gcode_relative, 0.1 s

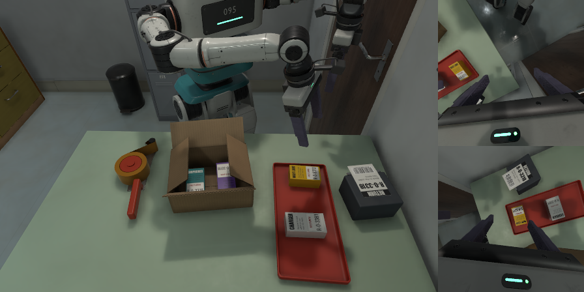R 598 -10 215, 13 28 -95, 49 -85 -18, 98. L 456 211 226, 0 0 -100, -57 82 0, 128. Base. Camera 990 -480 736, -64 30 -71, 48 88 -6

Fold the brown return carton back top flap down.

T1 G91 G1 X-0.9 Y-2.8 Z0.2 A0.0 B0.0 C-0.5 S128.0
T2 G91 G1 X-1.8 Y-4.0 Z-0.1 A-0.5 B0.0 C1.0 S88.0
